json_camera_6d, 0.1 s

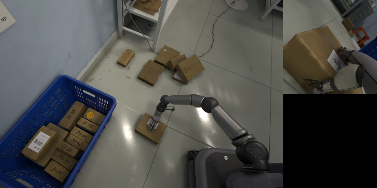R 101 213 1093, -19 57 80, -44 67 -59, 81, tips 13 11 107, 22 120 82, 1 129 86, -14 120 84. Base. Camera 1104, 10 -45 -89
{"arm": {"position": [0.101, 0.213, 1.093], "rotation": [0.878, 0.463, -0.121, -0.438, 0.675, -0.594], "gripper": 0.081, "thumb": [0.013, 0.011, 0.107], "index": [0.022, 0.120, 0.082], "middle": [0.001, 0.129, 0.086], "ring": [-0.014, 0.120, 0.084]}, "base": [0.000, 0.000, 0.000]}

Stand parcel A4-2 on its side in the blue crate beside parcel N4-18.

{"arm": {"position": [0.102, 0.215, 1.094], "rotation": [0.878, 0.462, -0.127, -0.443, 0.682, -0.582], "gripper": 0.081, "thumb": [0.015, 0.018, 0.108], "index": [0.022, 0.122, 0.079], "middle": [0.000, 0.122, 0.093], "ring": [-0.014, 0.117, 0.087]}, "base": [0.000, 0.000, 0.000]}
